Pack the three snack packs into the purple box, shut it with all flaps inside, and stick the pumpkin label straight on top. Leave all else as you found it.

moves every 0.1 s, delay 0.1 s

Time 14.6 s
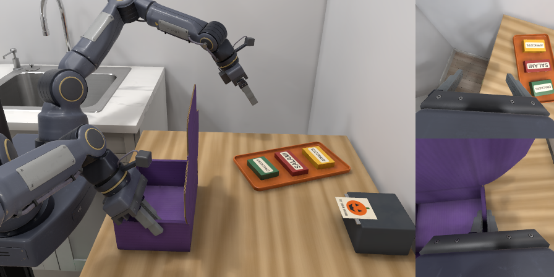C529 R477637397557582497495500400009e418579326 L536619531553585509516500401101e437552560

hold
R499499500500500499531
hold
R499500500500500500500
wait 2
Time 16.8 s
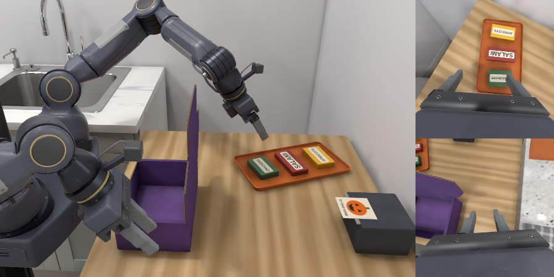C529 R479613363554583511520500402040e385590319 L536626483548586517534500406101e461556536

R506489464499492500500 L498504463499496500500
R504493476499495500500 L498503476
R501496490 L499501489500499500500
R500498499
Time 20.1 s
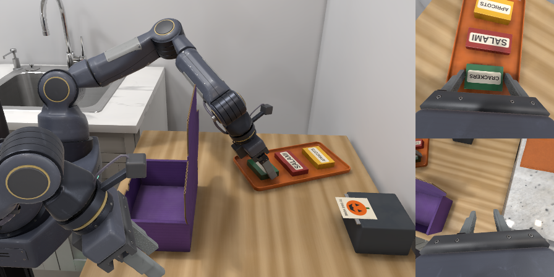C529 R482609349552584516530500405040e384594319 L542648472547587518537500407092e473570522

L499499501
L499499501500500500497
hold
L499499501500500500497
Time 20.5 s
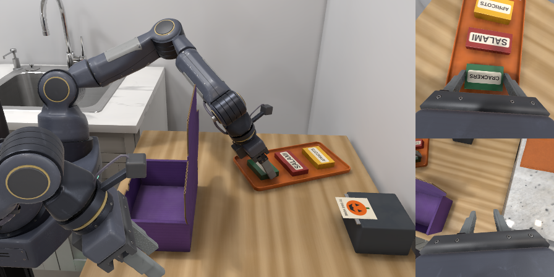C529 R482609349552584516530500405040e384594319 L542648472546587518537500407086e473570522

hold
hold
L499499501500500500497
hold
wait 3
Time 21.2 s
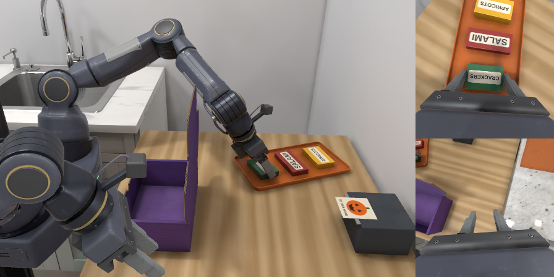C529 R482609349552584516530500405040e384594319 L542648472546587519537500407083e473570522

L497489500
L493477500
L487463505500501500500
L483458515500502501500
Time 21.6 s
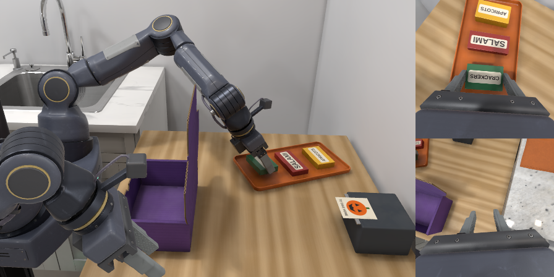C529 R482609349552584516530500405040e384594319 L540642472546587518537500407083e472568523

L482463530499504501500
L481474542500505501500e472480540
L477482548500506502500
L472485545499507502500
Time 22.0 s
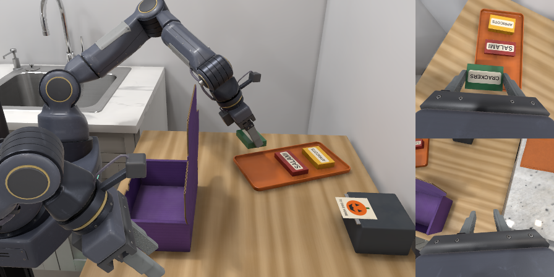C529 R482609350552583517530500405040e384594319 L532629484546587516532500405083e462557534

L463488538499507502500
L455491527500507502500
L448494515500507503500
L445496505500507503500e460478511
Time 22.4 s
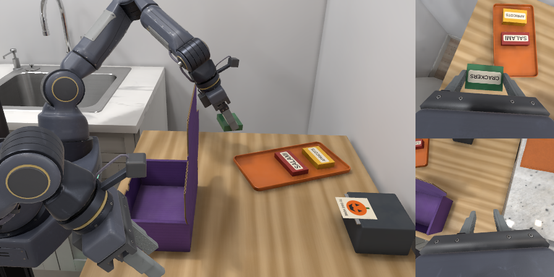C529 R482609350552584517530500405040e384594319 L516625498545589510521500402083e445548548

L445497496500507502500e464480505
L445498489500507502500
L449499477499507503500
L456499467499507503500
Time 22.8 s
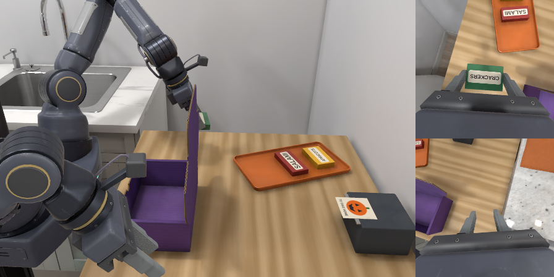C529 R482609350552584516530500405040e384594319 L494624496543590506511501401083e429539550

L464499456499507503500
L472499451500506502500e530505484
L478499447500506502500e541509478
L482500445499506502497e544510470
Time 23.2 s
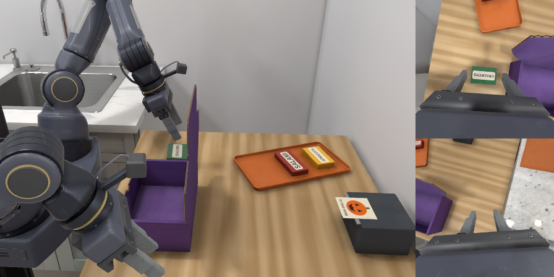C529 R482609349553584516530500405040e384594319 L480624477541591501502501400081e431536545

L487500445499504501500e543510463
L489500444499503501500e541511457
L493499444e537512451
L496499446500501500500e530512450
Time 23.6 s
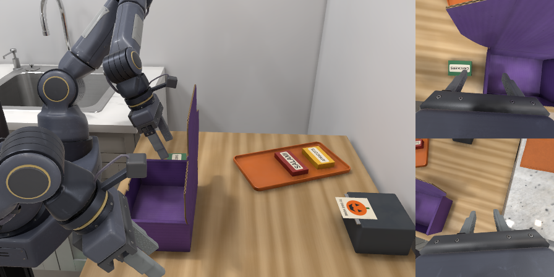C529 R482609349552584516530500405040e384594319 L476624454539592499496500400078e449541530

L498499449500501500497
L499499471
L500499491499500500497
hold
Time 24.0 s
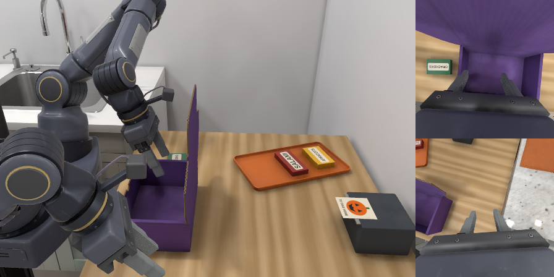C529 R482609349552584516530500405040e384594319 L475624437539592499496501400072e459545512

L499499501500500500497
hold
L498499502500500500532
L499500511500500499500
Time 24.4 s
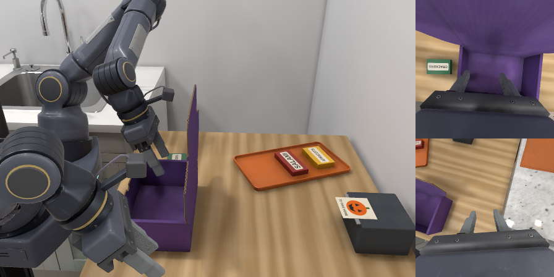C529 R482609349553583516530500405040e384594319 L475624437539592499496501400069e459545512

L500500522500499498500
L500499535499498497500
L500499546499498496500
L500499551500498495500e471488541
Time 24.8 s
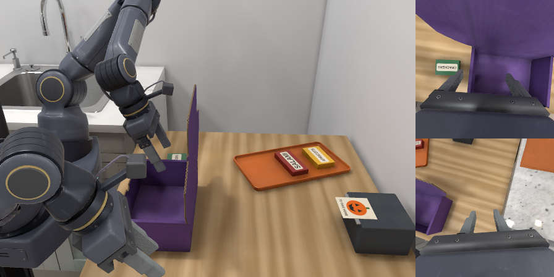C529 R482609349552583517530500405040e384594319 L475624447541591499498500400101e455542519

L501499553500497495500e465488541
L501499552500497496500e459487538
L500499549500498496500
L500500541500498497500
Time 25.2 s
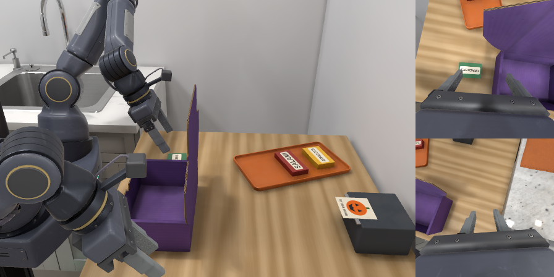C529 R482609349552583517530500405040e384594319 L476623469547588500501500400101e440537536

L499500529500498498500
L500500516500499499500
L499499506
hold
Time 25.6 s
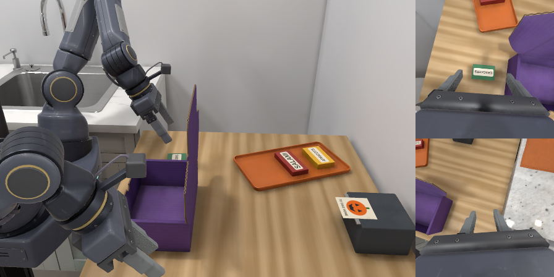C529 R482609349552583517530500405040e384594319 L476624479550587501503500400101e426532542

hold
L501508501
L503518501
L504531501e539520500
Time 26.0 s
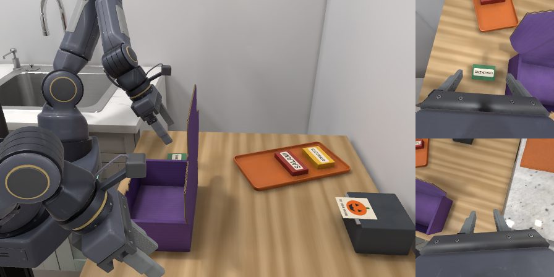C529 R482609349553583516530500405040e384594319 L476626479550587501503500400101e427532542

L505540501e548528498
L506543501500500499500e549532496
L505541501e544533495
L504531501
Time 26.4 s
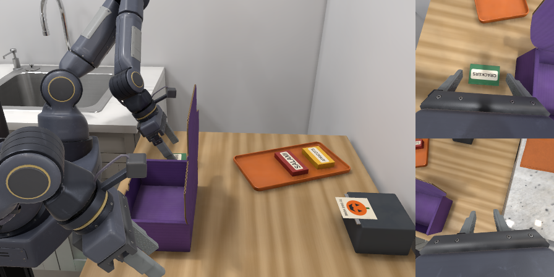C529 R482609349552584516530500405040e384594319 L479642479550587501503500400101e445543541

L503520501
L502509501
hold
hold
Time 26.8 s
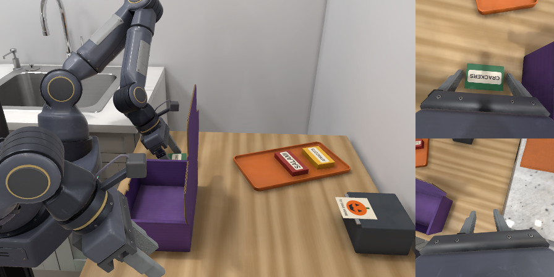C529 R482609349553583516530500405040e384594319 L480649479550586501503500400101e454551540

hold
L499500501500500500497
hold
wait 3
L499499500500500500497
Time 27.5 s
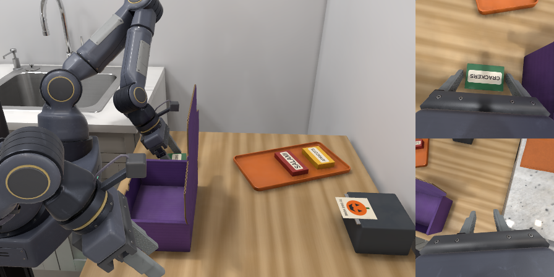C529 R482609349552584516530500405040e384594319 L480649479550586501503500400098e454551540

hold
L500499501500500500497
hold
L499500501500500500497
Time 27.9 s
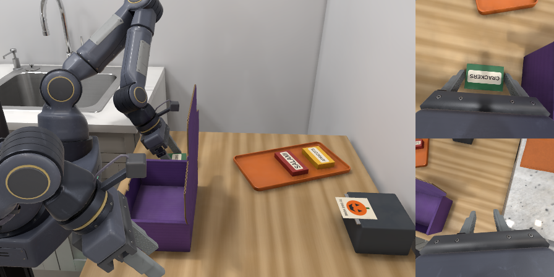C529 R482609349552584516530500405040e384594319 L480649479550586502503500400092e454551540

hold
L499500501500500500497
hold
L499499501500500500497
